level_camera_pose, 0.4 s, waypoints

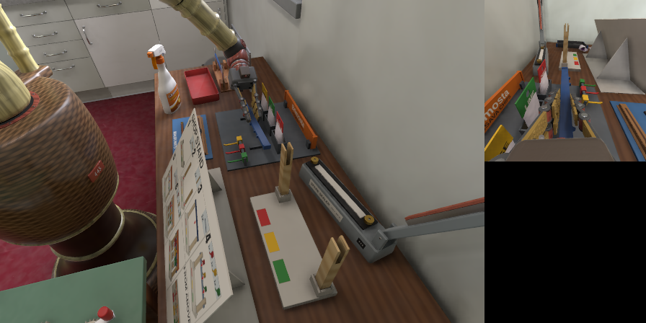R 7 519 724, 20 44 -88, -96 -9 -27, 21. Base. Camera 1253, -4 71 70, 100 5 0
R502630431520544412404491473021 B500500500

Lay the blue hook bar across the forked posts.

R504601410502527404414451484000
